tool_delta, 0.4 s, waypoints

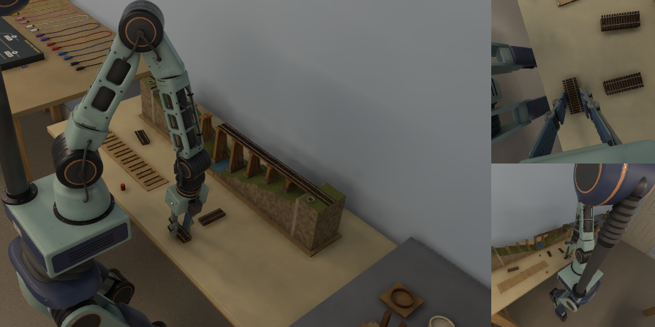R -120 1087 1106, -15 97 19, 78 0 62, 31. Base. Camera 1112, 4 61 79, 100 -6 0

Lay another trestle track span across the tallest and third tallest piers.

R524514453500500500471 B500500500
